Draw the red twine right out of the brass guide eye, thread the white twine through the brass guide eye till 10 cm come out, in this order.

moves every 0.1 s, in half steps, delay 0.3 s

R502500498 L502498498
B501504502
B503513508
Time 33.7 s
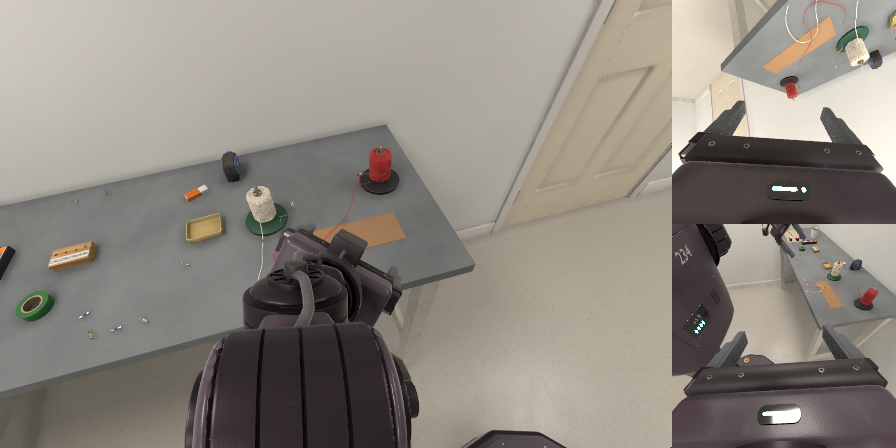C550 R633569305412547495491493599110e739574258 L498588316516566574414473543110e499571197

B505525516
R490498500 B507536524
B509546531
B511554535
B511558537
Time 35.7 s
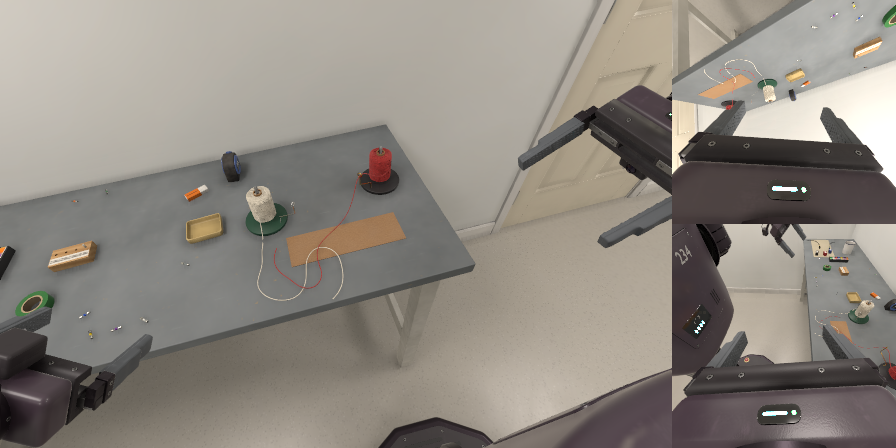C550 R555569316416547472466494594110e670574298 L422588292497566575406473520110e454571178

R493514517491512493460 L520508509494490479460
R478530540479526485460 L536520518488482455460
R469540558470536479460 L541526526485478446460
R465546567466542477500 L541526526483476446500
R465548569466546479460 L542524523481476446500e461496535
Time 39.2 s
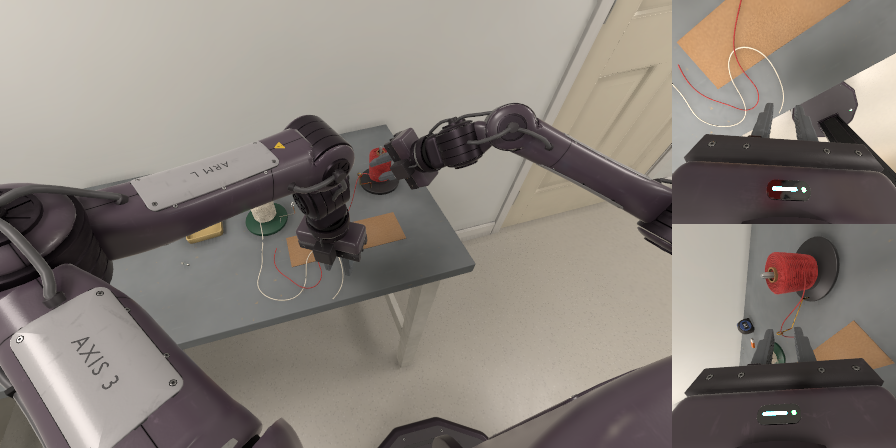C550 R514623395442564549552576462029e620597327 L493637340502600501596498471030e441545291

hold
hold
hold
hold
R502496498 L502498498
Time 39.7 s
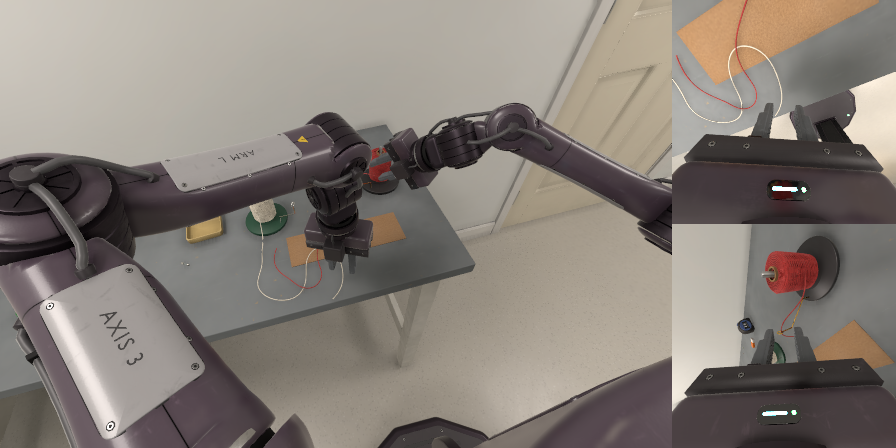C550 R514623395442564549552576462029e621597327 L493637341500600500597499474030e443544292

hold
hold
hold
R493508507 L502498498
R485518517
R479524520
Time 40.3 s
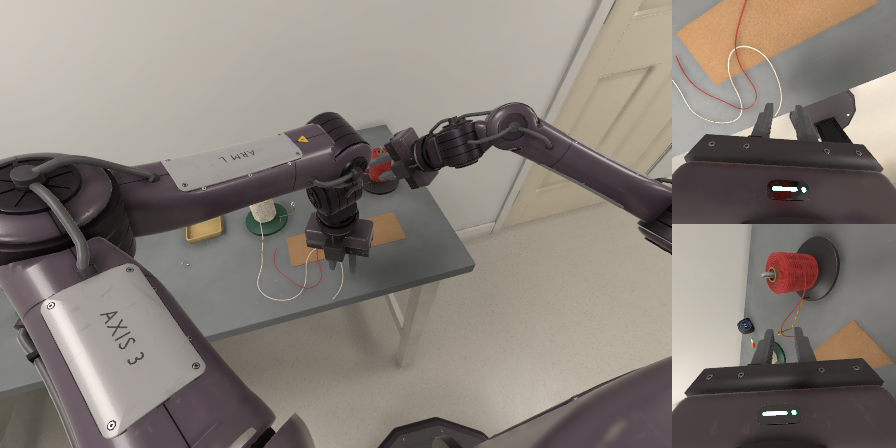C550 R514623395442564549552576462029e621597327 L493637341500600500597499474030e443544292

R479524522
R481520517
R486516513
R493508507
R500502502
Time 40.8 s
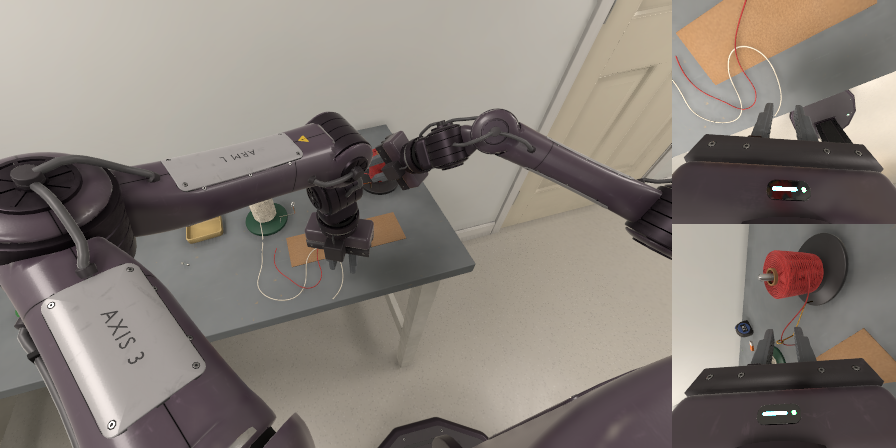C550 R509628400442565549552576462029e614597328 L493637341500600500597499474030e443544292

hold
hold
R502498498500502500497
hold
hold
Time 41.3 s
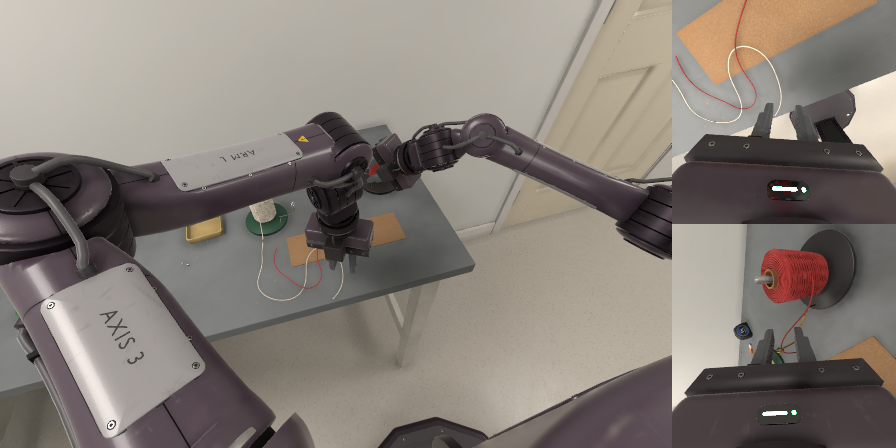C550 R508630402442564549552576462029e613597328 L494637341500600500597499474030e443544292

R502498498500500500497
hold
R502498498500500502497
hold
R502498498500500500497
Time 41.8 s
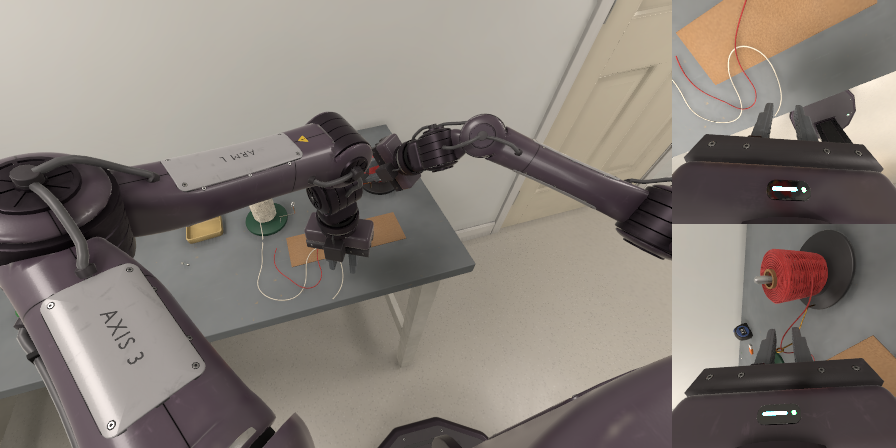C550 R508630402442565550552576461022e613597328 L493637341500600500597499474030e443544292

hold
R502498498500500500497
hold
R502498498500500500497
hold
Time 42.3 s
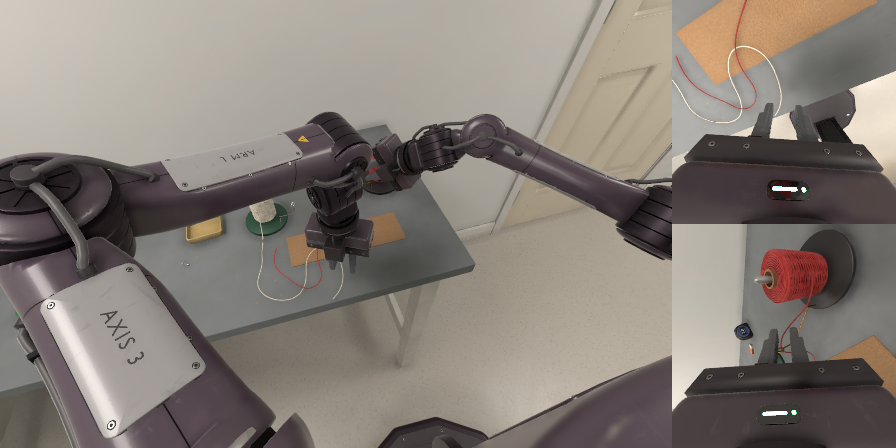C550 R508630402442564550552577461013e613598328 L493637341500600500597499474030e443544292

R502498498500500500497
hold
R500498498500500500497
hold
R502498498
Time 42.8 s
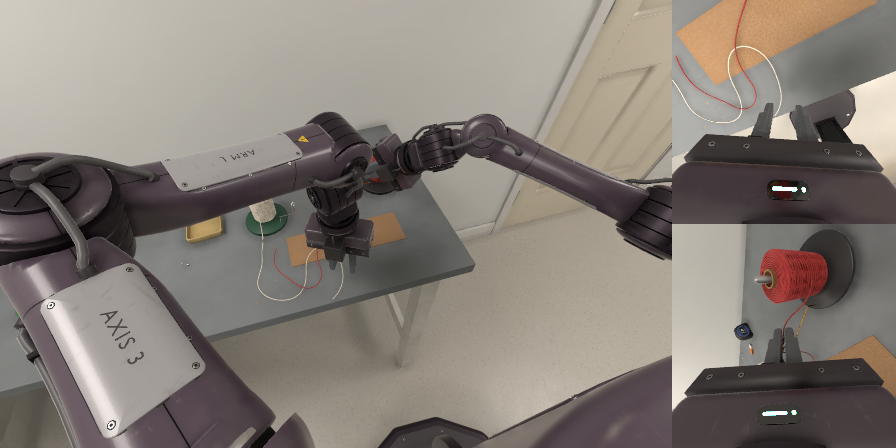C550 R508630402442564550552576461004e613598328 L493637341500600500597499474030e443544292

R506498499502498500500
R525502502506494497500
R545506504509490492500
R564508507512486490500
R575508512514484487500
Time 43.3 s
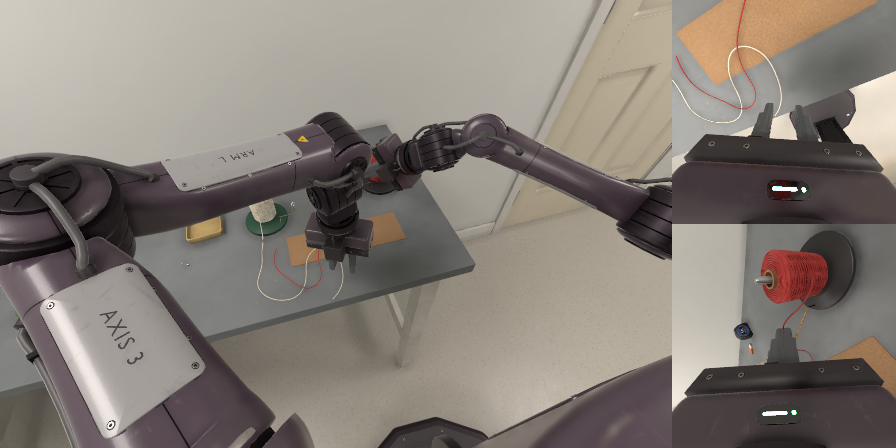C550 R510631402442564550553576464000e615597328 L493637341501600500597499474030e443544292

R580510515516482487500
R576512520518482487500
R568514533516482485500
R557512547516482485500
R540508544512486490500
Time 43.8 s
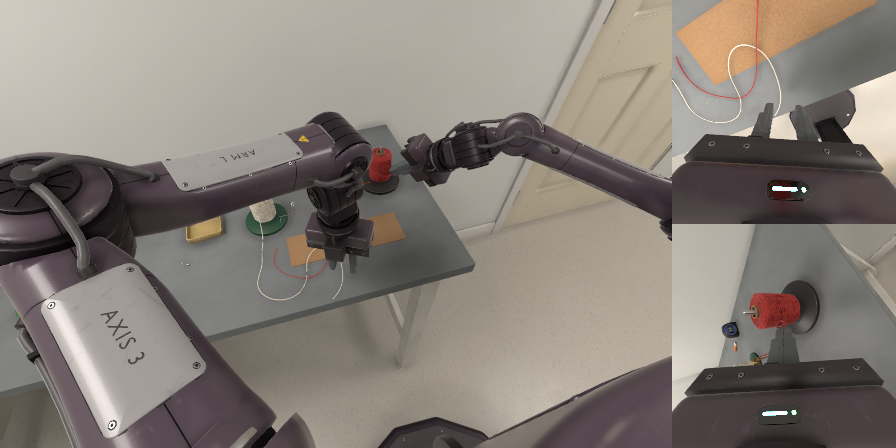C550 R529634406441564550566573484000e630595325 L494637341500600500597499474030e443544292

R526506532509490492500
R515502516
R505498503
hold
hold
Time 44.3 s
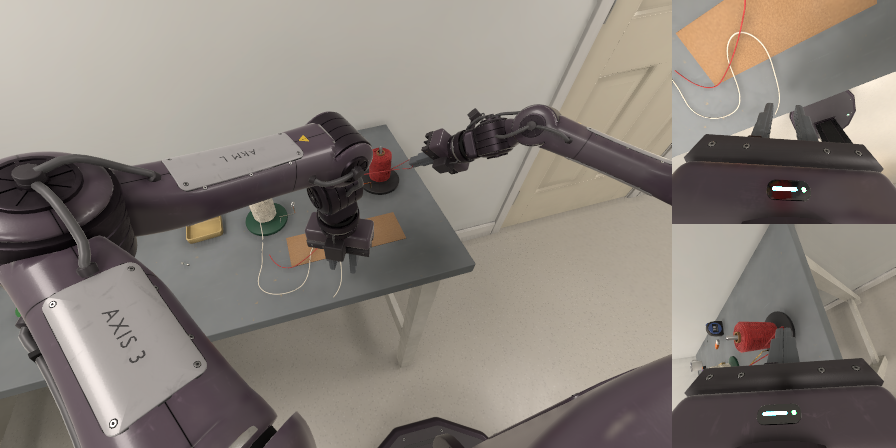C550 R539636416441564549573568499000e631591326 L494637341500600500597499474030e443544292

R502498500502502500528
hold
R504498497500500500500
R504498497
hold
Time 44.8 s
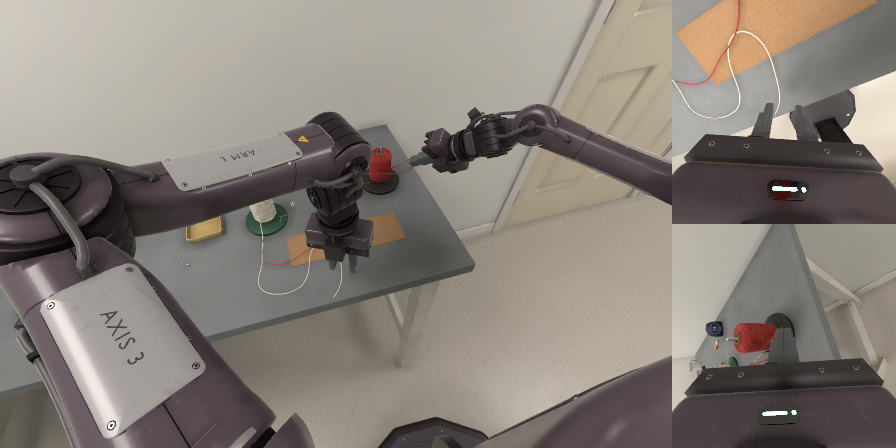C550 R539636417442564550573568499000e631591326 L493637341500600500597499474030e443544292

hold
hold
R508488488498504502500
R522472476495508505500
R512462463490512510500
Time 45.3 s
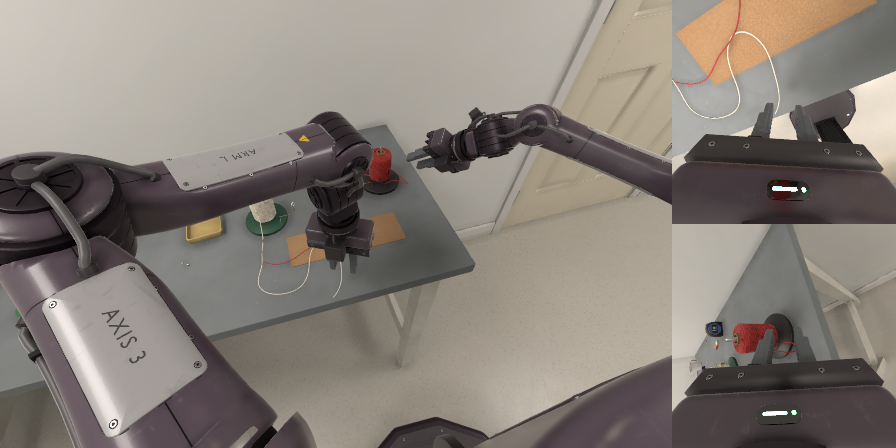C550 R539636417441564550573568499028e631591326 L494637341500600500597499474030e443544292

R482462452484518515500
R445470451480520516500
R419482453482520513500
R407488455484518513500
R412490458484516513500
